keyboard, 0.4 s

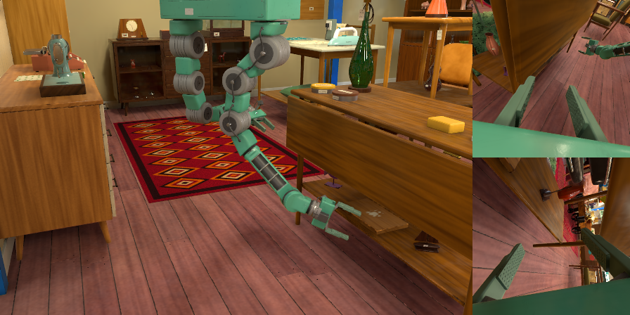R 432 786 1429, 91 33 -27, 31 -95 -9, 104. L 164 594 2099, 61 42 -67, -74 -1 -68, 55. Base. Camera 895, 0 34 94, 100 1 0

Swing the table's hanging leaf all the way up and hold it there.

L> d57 f38 w16 e5
